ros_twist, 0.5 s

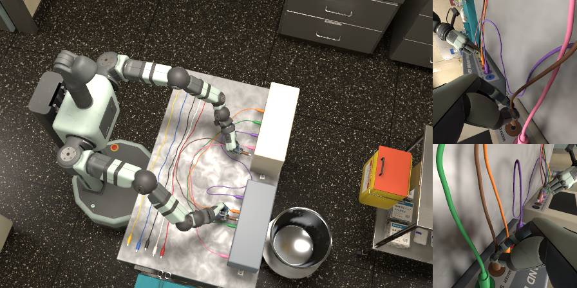R 689 -207 51, 70 -10 -70, 0 99 -13, 0, tips 14 31 105, 13 47 106, 6 37 59, -8 34 52. L 674 103 51, 71 0 -71, 0 100 0, 0, tips 12 -31 105, 14 -47 106, 6 -37 59, -8 -35 51. Base. Camera 720 -692 2026, -7 37 -92, 97 25 2

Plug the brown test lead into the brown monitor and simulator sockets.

right_twist: {linear: {x: 0.000, y: 0.000, z: 0.000}, angular: {x: 0.00, y: 0.00, z: 0.00}}
right_gripper: {position: 0.001}
right_thumb: {thumb_x: 0.000, thumb_y: 0.000, thumb_z: 0.000}
right_index: {index_x: 0.000, index_y: 0.000, index_z: 0.000}
right_middle: {middle_x: 0.000, middle_y: 0.000, middle_z: 0.000}
right_ring: {ring_x: 0.000, ring_y: 0.000, ring_z: 0.000}
left_twist: {linear: {x: 0.023, y: 0.005, z: 0.001}, angular: {x: 0.00, y: 0.00, z: 0.00}}
left_gripper: {position: 0.000}
left_thumb: {thumb_x: 0.000, thumb_y: 0.000, thumb_z: 0.000}
left_index: {index_x: 0.000, index_y: 0.000, index_z: 0.000}
left_middle: {middle_x: 0.000, middle_y: 0.000, middle_z: 0.000}
left_ring: {ring_x: 0.000, ring_y: 0.000, ring_z: 0.000}
cmd_vel: {linear: {x: 0.000, y: 0.000}, angular: {z: 0.000}}
